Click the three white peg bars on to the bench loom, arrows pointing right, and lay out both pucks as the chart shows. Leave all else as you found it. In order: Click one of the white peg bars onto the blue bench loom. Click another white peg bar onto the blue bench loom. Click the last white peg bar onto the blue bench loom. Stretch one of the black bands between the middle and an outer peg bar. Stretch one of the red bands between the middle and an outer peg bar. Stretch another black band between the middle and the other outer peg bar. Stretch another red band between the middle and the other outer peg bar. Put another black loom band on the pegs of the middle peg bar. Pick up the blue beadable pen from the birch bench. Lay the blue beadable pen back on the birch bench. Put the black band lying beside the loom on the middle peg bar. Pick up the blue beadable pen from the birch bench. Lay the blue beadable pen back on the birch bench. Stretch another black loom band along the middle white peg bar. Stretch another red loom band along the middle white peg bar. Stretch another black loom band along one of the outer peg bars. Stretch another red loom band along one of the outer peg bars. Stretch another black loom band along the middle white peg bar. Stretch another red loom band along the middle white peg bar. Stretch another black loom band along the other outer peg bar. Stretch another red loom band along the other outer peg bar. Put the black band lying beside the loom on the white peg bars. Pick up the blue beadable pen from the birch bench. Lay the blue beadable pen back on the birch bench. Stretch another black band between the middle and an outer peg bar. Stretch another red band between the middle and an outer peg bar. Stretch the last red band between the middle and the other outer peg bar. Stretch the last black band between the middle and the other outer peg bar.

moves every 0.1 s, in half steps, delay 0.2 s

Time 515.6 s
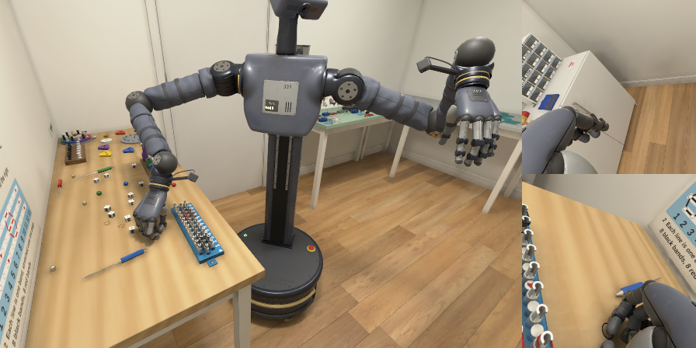C528 R427634399499600493479493402000t517536606i519558608m507543574r490540566l479539560e391556488 L614553387500600500525500597096t515512623i521394624m504394625r487393622l472396602e653558459

hold
Ri500499500
Rt500501500i500497499m500500498r500501499l500500498
Rt500502499i500496498m500500497r500500497l501500497
Rm500500497
R500500500t500502499m500500497r500500497l501501497
Rt501502500i500499500m500500497r500500497
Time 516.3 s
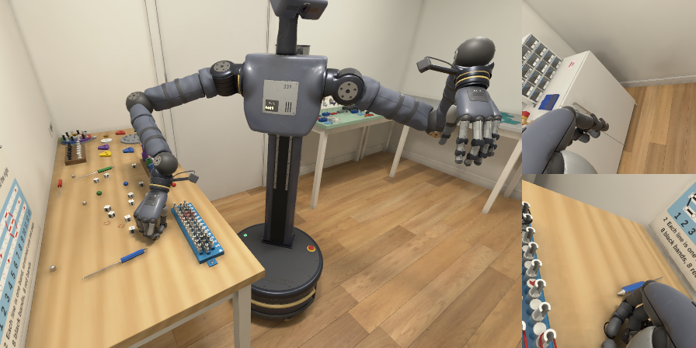C528 R427635399499600493479493403000t517538605i519555606m507544572r490540564l479539558e391557488 L614553387500600500525500597096t515512623i521394624m504394625r487393622l472396602e653558459

Rm500500497r500500497l500500498
Ri500499500m500500497r500500497l500500498
Rt500502502i500498502m499500505r500500505l500499505
Rt499503502i500497502
Ri500497501
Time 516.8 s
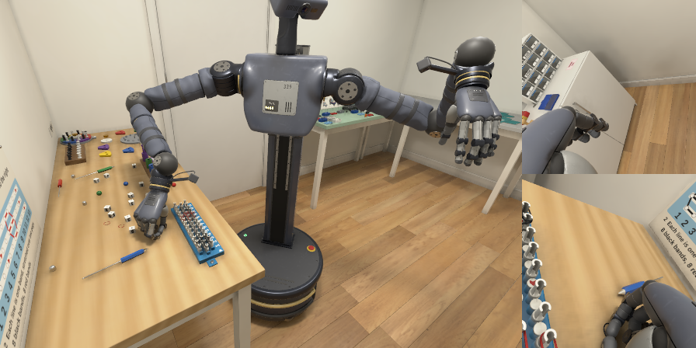C528 R427634399499600493479493403000t518540605i519554607m507543569r490540561l479539555e391557488 L614553387500600500525500597096t515512623i521394624m504394625r487393622l472396602e653558459

Rt500504500i501496499
Rt500505499i501495498
Rt500505499m500500501
Rt500505499
Rt500502498i500497498l500500499
Rt501504497i501495497m500500497r500500497l500500498
R498500502i501496498l501500497
R500490502t501503498m500500497r500500497
R506478499m500500497r500500497l501501498
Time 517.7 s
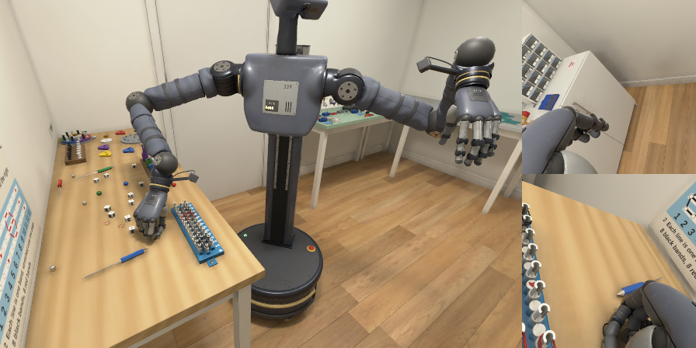C528 R427634399499600493479493403000t517542607i519552608m506543572r490540564l479539558e391556488 L614553387500600500525500597096t515512623i521394624m504394625r487393622l472396602e653558459

R511466494r500501498l500501498
R518456489m500501498
R528452485r500501499l500501499
R545454478m500500499
R552460472
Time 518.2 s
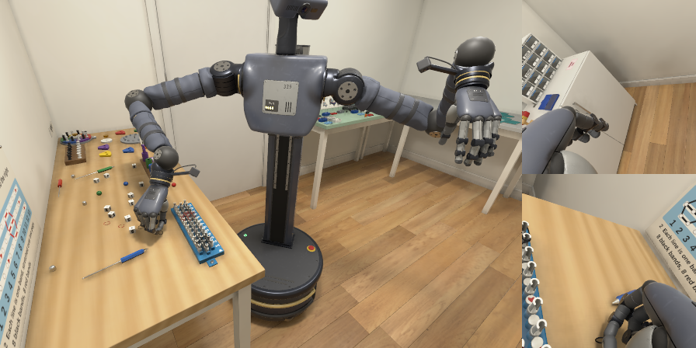C528 R430626397499600493479493403000t517542607i520552608m506544568r490541561l479540555e390554487 L614553387500600500525500597096t515512623i521394624m504394625r487393622l472396602e653558459

R548472475
R536482483
R517492493
R506496497
hold
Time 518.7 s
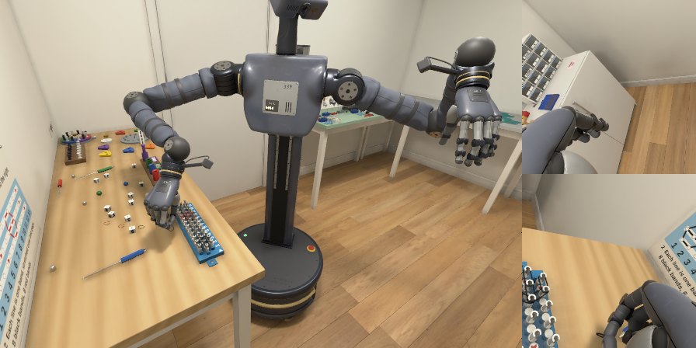C528 R441618392499600493479493402000t517542607i520552608m506544568r490541561l479540555e393555478 L614553387500600500525500597096t515512623i521394624m504394625r487393622l472396602e653558459

hold
hold
hold
R515500493498504500500e507500482
R534498484496510503500
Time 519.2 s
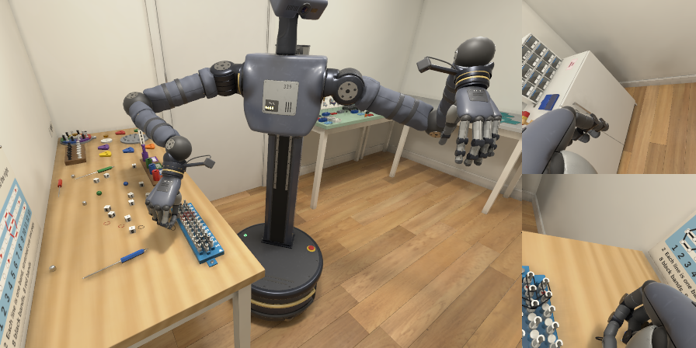C528 R442618392499600493479493403000t517542607i520552608m506544568r490541561l479540555e394555478 L614553387500600500525500597096t515512623i521394624m504394625r487393622l472396602e653558459

R558496471494518503500
R572496462492522503500
R580494459492524503500
R578494461492524503500e569528420
R566502470492520503500e563522436
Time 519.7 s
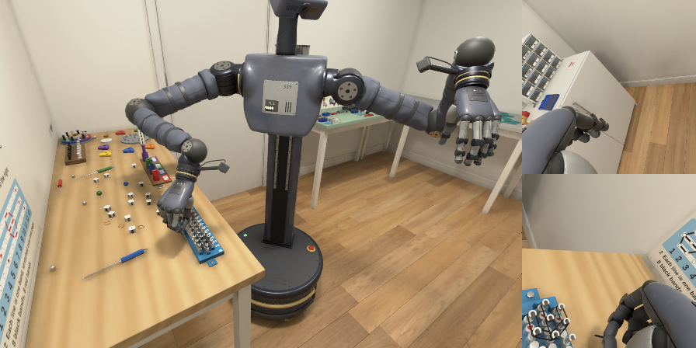C528 R454617385496599489466488407000t517542607i520552608m506544568r490541561l479540555e404562463 L614553387500600500525500597096t515512623i521394624m504394625r487393622l472396602e653558459

R549512477494514503500e551520456
R526522489498508500500e531518478
R508526499
R501522504
R501514508
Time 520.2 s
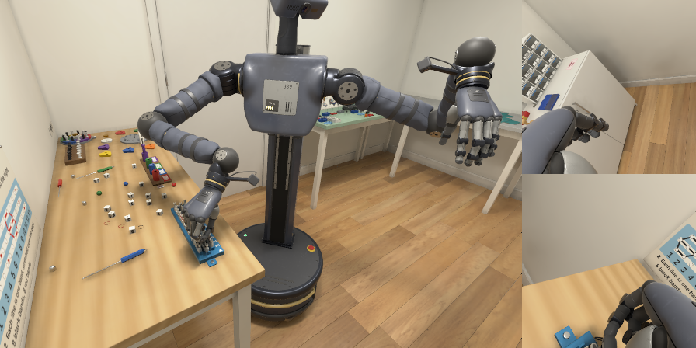C528 R467620379492599486454484413000t517542607i520552608m506544568r490541561l479540555e415567453 L614553387500600500525500597096t515512623i521394624m504394625r487393622l472396602e653558459

R506510509
R506506509
R505502507
R505500507500500502500
R507500507507502507500
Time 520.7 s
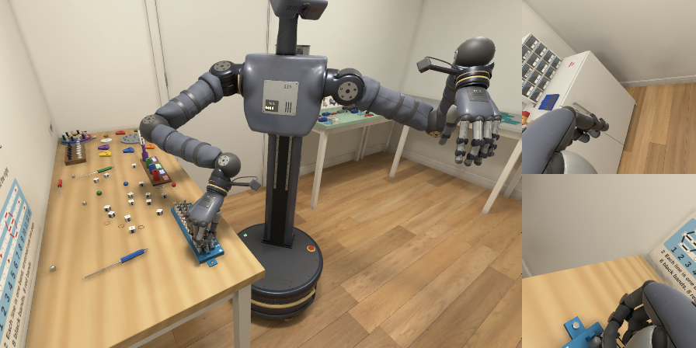C528 R468623381493599486454484413000t517542607i520552608m506544568r490541561l479540555e416568453 L614553387500600500525500597096t515512623i521394624m504394625r487393622l472396602e653558459

R507500507514502512500
R507500503519502515500
R506500501520502519500
R506500499522502518500
R506500499522502518500
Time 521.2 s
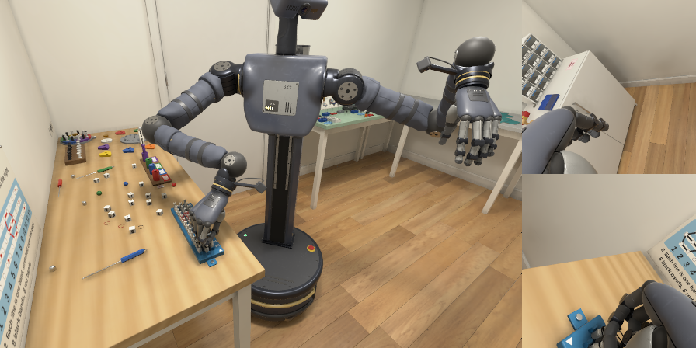C528 R470623382483599496454489412000t517542607i520552608m506544568r490541561l479540555e421567448 L614553387500600500525500597096t515512623i521394624m504394625r487393622l472396602e653558459

R506500499520502519500
R506500499520502519500e539486468
R506500501519502517500
R507500503515502516500
R508500509510500508500
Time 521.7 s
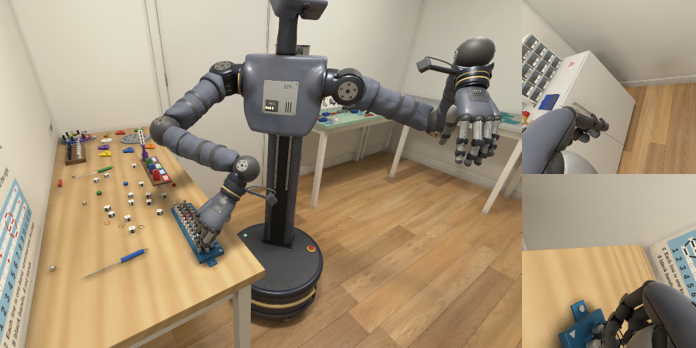C528 R470623383467593515453497412000t517542607i520552608m506544568r490541561l479540555e431565440 L614553387500600500525500597096t515512623i521394624m504394625r487393622l472396602e653558459

R506500513
R504500513
R500500512
R498500509
R493500505500500502500i500497498
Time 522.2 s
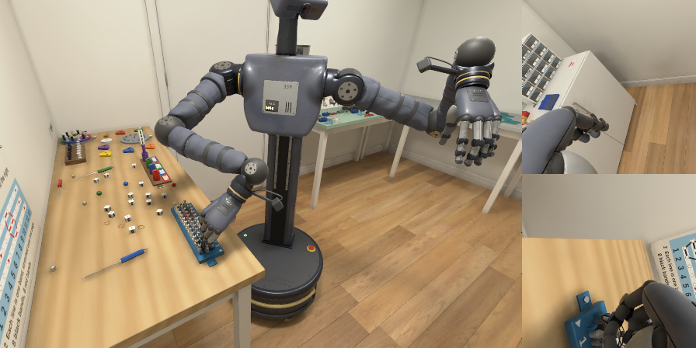C528 R472623386462590520453500412000t517542607i520552608m506544568r490541561l479540555e433565439 L614553387500600500525500597096t515512623i521394624m504394625r487393622l472396602e653558459

R492500503t500503498i500498498
R492500503
hold
Rt501502498
Ri501498499
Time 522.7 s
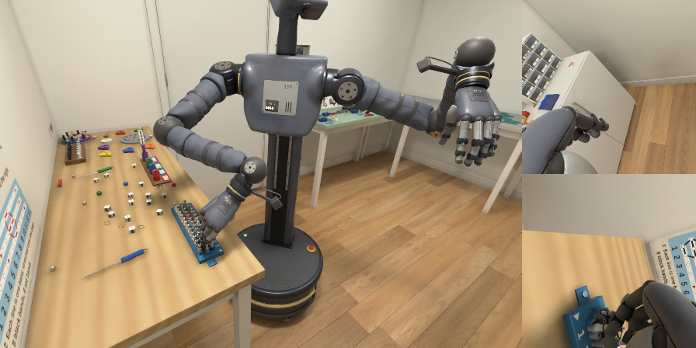C528 R470623387461590520453500412000t517542606i519552608m506544568r490541561l479540555e432565440 L614553387500600500525500597096t515512623i521394624m504394625r487393622l472396602e653558459

Ri501499499
hold
Rt500502499
R500500500
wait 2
R500496500
R500492500
R496486501498502498500t500499500i500501500m500500501r499500501
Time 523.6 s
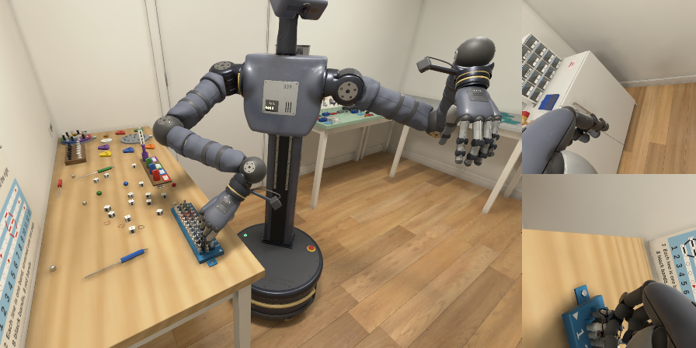C528 R470623387461590520453500412000t517541606i520553607m506544568r490541561l479540555e432565440 L614553387500600500525500597096t515512623i521394624m504394625r487393622l472396602e653558459

R490480502497504496500t500493501i499507501m500500503r500500502l500500502
R480478504495510493500t500486502i498513501m500500506r500499505l500500503
R470480505490516490500t500486500i498513500l500500502
R463484507487520486500t500491500l500500502
R457486508485524484500t500497499i499503500e458496528
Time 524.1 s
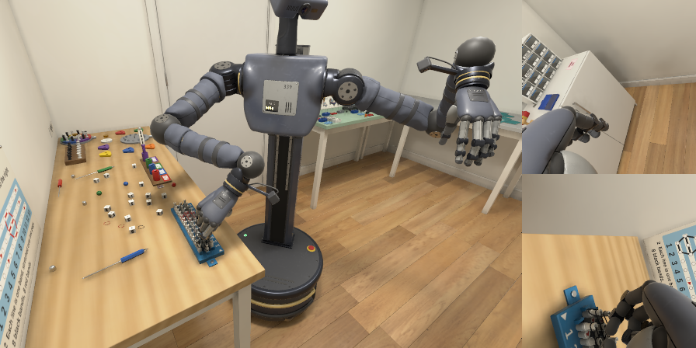C528 R468618387466592519449499414006t517532607i519562608m506543572r490540564l479540557e427564442 L614553387500600500525500597096t515512623i521394624m504394625r487393622l472396602e653558459

R455486508485526484500l500499501
R455486508485526482500
R455488508485526482500t500501500i500499500l500499501
R453486509485526482500
R455486510485524484500
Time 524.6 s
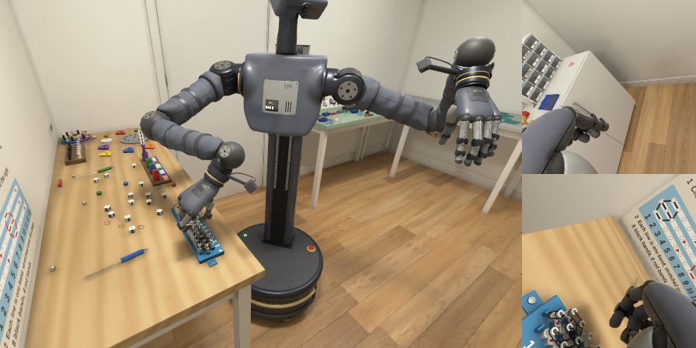C528 R457615389484598512431497428014t517527606i517568608m506544574r490540566l478540559e416564451 L614553387500600500525500597096t515512623i521394624m504394625r487393622l472396602e653558459

R459488510485522486500i500499500
R467490506488520488500
R476492504492514491500
R486496503497508494500
hold
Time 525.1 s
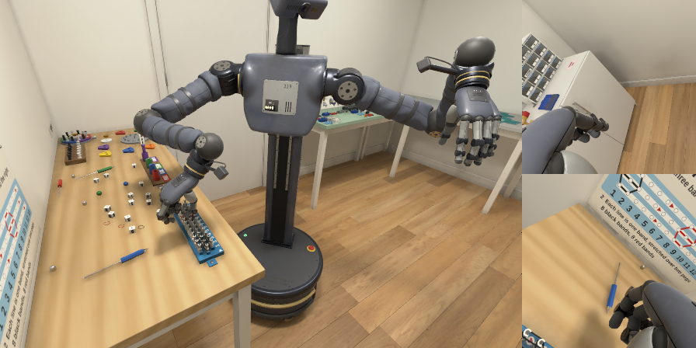C528 R447612391498600501417499444012t517528606i518566608m506544574r490540566l478539559e408565459 L614553387500600500525500597096t515512623i521394624m504394625r487393622l472396602e653558459

hold
hold
R496502499498506500500
R491502498498512500500
R485502495498522500500e506500491
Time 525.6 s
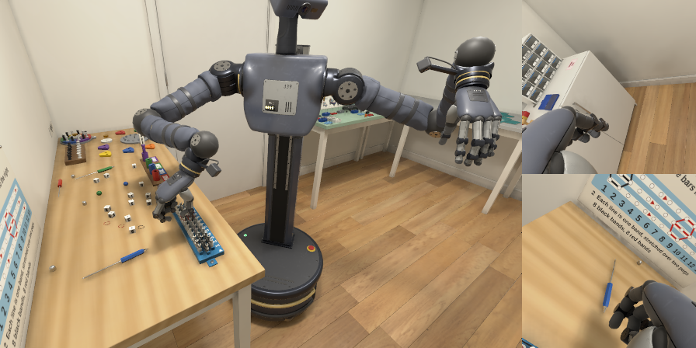C528 R446611391500600500416500446012t517528606i518566608m506544574r490540566l478539559e408565459 L614553387500600500525500597096t515512623i521394624m504394625r487393622l472396602e653558459

R478504490498530500500e508500488
R474504489496536501500
R474504489496538499500
R472504489496538499500
R472506489496538501500
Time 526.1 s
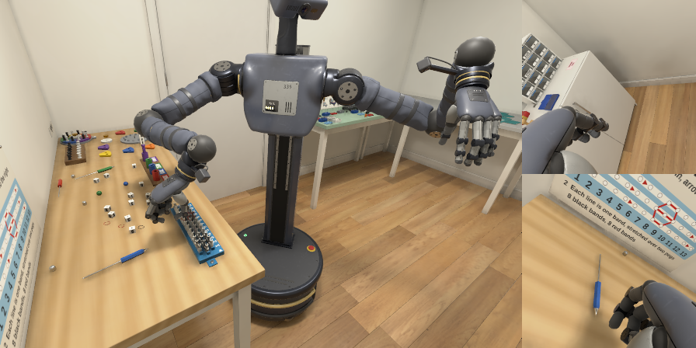C528 R441612388500600497405499469012t517528606i518566608m506544574r490540566l478539559e411566457 L614553387500600500525500597096t515512623i521394624m504394625r487393622l472396602e653558459

R472506489496538501500
R472506489496540501500
R472504489496540501500e517498483
R474504489496538501500e513488481
R473504487496538501500e511480480
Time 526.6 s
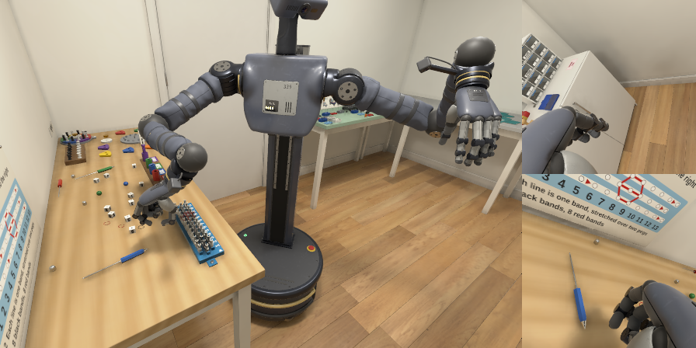C528 R433614385498600494400499505012t517528606i518566608m506544574r490540566l478539559e415568453 L614553387500600500525500597096t515512623i521394624m504394625r487393622l472396602e653558459

R471506487496538501500e511482480
R473504487496536501500e512484479
R474508489496534501500e515492481
R475514488496532503500e519496482
R479522488497528505500e525504483
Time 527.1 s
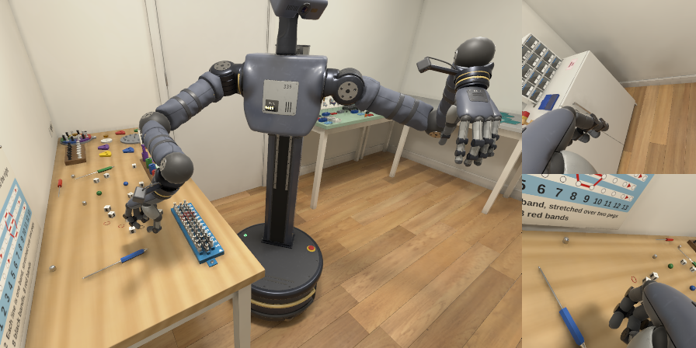C528 R427615382496600492406499535012t517528606i518566608m506544574r490540566l478539559e418564449 L614553387500600500525500597096t515512623i521394624m504394625r487393622l472396602e653558459

R481526485497524507500
R483530487497522507500
R483530487495522507500
R483530485495522507500
R483530487497522507500
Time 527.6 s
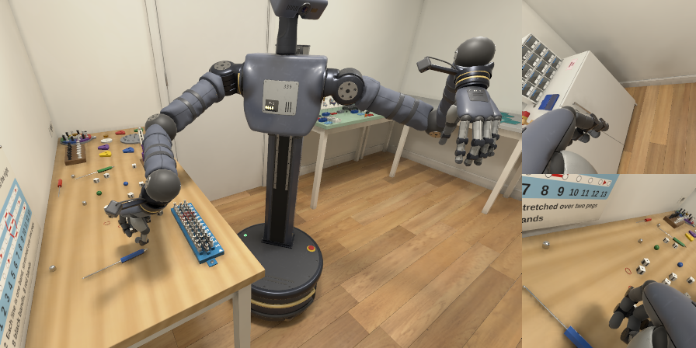C528 R420622378489599491420496560012t517528606i518566608m506544574r490540566l478539559e427566443 L614553387500600500525500597096t515512623i521394624m504394625r487393622l472396602e653558459

R485528486497520507500
R490526490499514504500
R495524495499508504500
R496522499
R498520500
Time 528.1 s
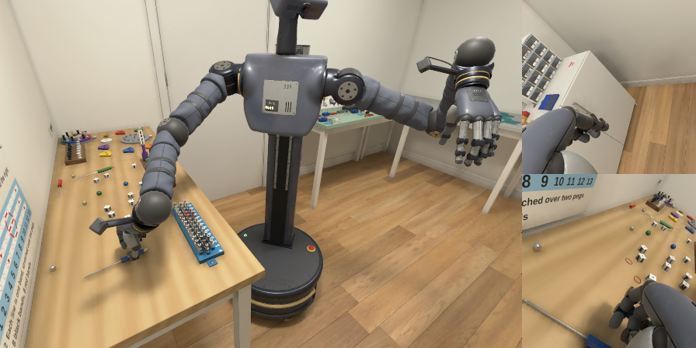C528 R416629375482598491431494572012t517528606i518566608m506544574r490540566l478539559e438566438 L614553387500600500525500597096t515512623i521394624m504394625r487393622l472396602e653558459

R500516500
R500514500
R500512500
R500508500
hold
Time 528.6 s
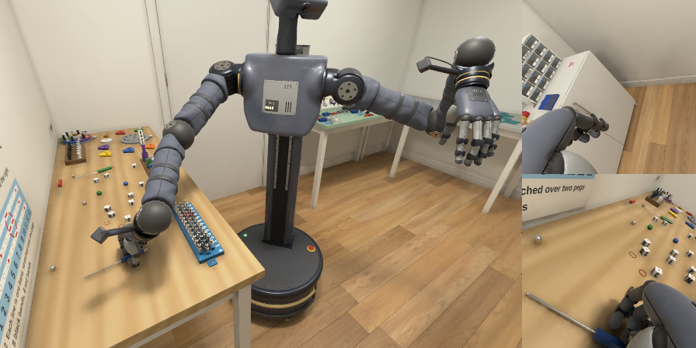C528 R416634375481598491432494573012t517528606i518566608m506544574r490540566l478539559e440568437 L614553387500600500525500597096t515512623i521394624m504394625r487393622l472396602e653558459

hold
R500502502
Rt500503502i500495500
R498500502t500504501
Ri501495500
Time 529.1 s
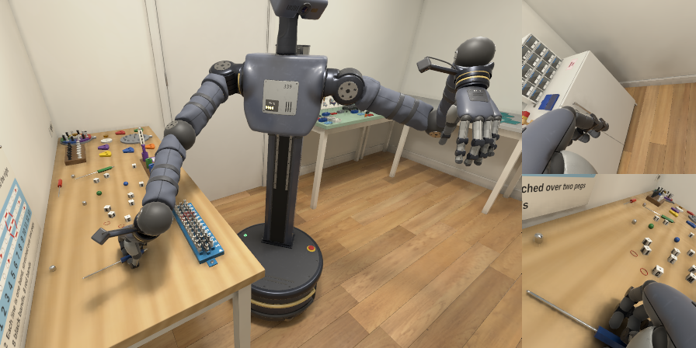C528 R416634374481598490432494573011t517528606i518566608m506544574r490540566l478539559e440568437 L614553387500600500525500597096t515512623i521394624m504394625r487393622l472396602e653558459

R498502500t500503500i501494500
hold
Rt500502500i500494499
Rt500499500i500498499
Rt500501499i500497498m500500499r500500499l501500499
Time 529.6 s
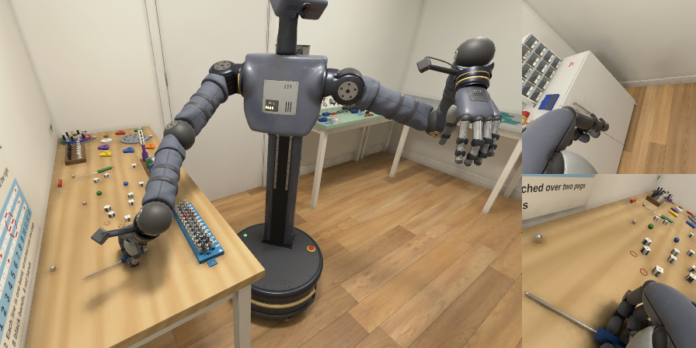C528 R416634374481598491432494573003t517533606i518558609m506543574r490540566l478539559e440568437 L614553387500600500525500597096t515512623i521394624m504394625r487393622l472396602e653558459

Rt501504498i501495497m500500497r500500497l501500497
Rt501505498i501495497
Ri501495498m500500497r500500497l501500497
Rt500503499m500500497r500500497l500500498
Rm500500497l500500498
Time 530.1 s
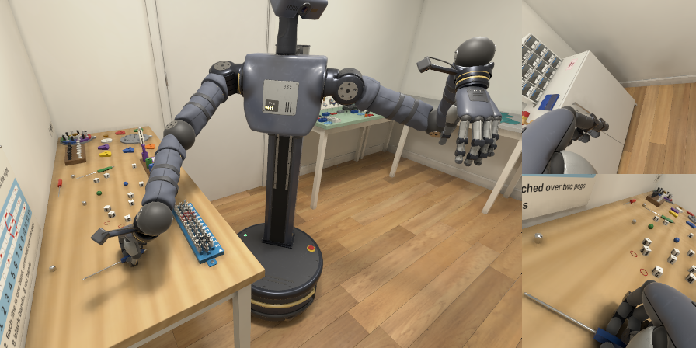C528 R416634375481598491432494573002t518534606i518557608m506544571r490540563l479539557e440568437 L614553387500600500525500597096t515512623i521394624m504394625r487393622l472396602e653558459

Rm500500497r500501498l500501498
hold
hold
R500500500
R500496500
R500490502
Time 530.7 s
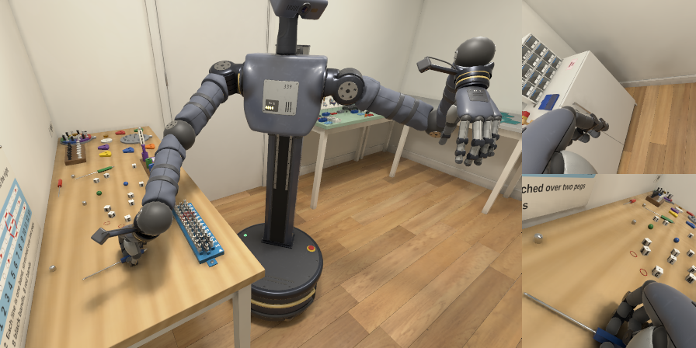C528 R416634375481598491432494573002t518534606i519557608m506544567r491541560l479540554e440568437 L614553387500600500525500597096t515512623i521394624m504394625r487393622l472396602e653558459

R499486504
R499480504
R503478506500498500500t500505498i501494498m500501499r499501498l500501499
R510480508502492498500t500503499i501496499m500501498
R517482513504484497500m500501499
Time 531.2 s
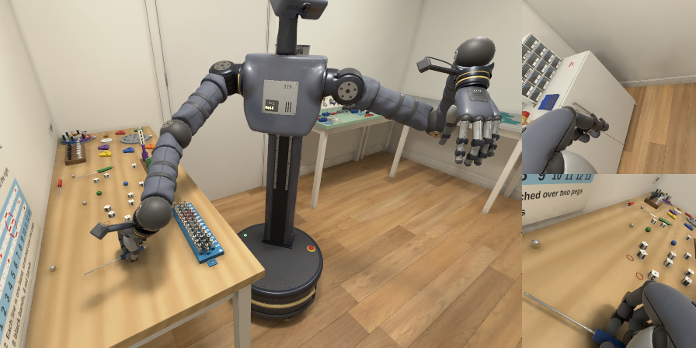C528 R416630375481598491431494572001t518534606i519556608m506544566r490541559l479541553e436567439 L614553387500600500525500597096t515512623i521394624m504394625r487393622l472396602e653558459

R526484518504474497500i500497498r500501500
R533486523504466497500m500500501r500500501l500499501e451502531
R537488526505462495500
R537488524505460495500t500504498i501496498
R537488524505460495500i501495497m500500499r500501499l500501499
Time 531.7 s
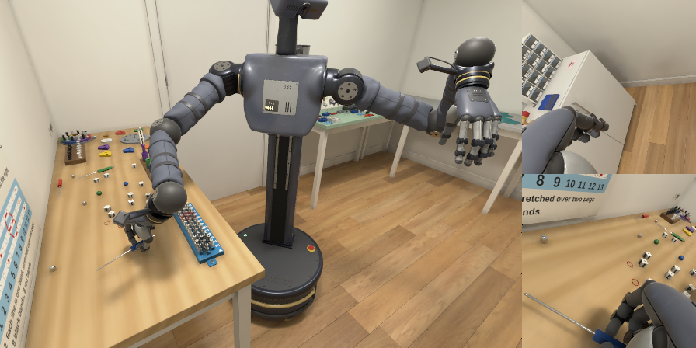C528 R424626380486599490415494553001t518534606i518556609m506545566r490542559l478540553e425568446 L614553387500600500525500597096t515512623i521394624m504394625r487393622l472396602e653558459

R537488524506462497500t500505497m500500498r500501498
R537488524507462495500t500506497i501494497l501501498
R537488524507462495500i501493496m500500498r500501498
R537488524505462495500t500504498i501495498l500500499
R537488522505462495500t500503498i501497498m500500501e476488515
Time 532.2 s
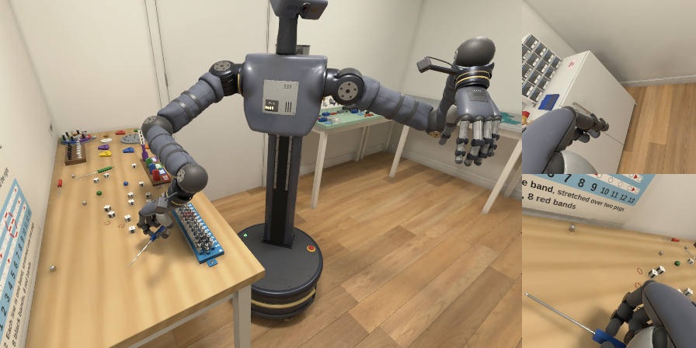C528 R434623387494599491402496519001t518534606i518556609m506544564r490543557l479542552e417568452 L614553387500600500525500597096t515512623i521394624m504394625r487393622l472396602e653558459

R537488522505462495500r500499501l500499501e478486512
R537488522506462497500m500500502r500499502l501499502e482488511
R537486524508464499500m500500502r500499502e487490508
R537484526512468498500e492486501
R538480528514474501500e498478490
